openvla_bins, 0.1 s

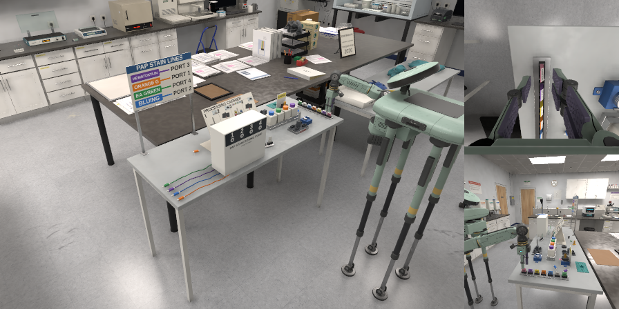R 721 -343 2423, 0 84 55, -76 36 -55, 36. Base. Camera 2023, -1 -83 -55

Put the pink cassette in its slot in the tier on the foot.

129 134 132 128 128 128 34 128 128 128
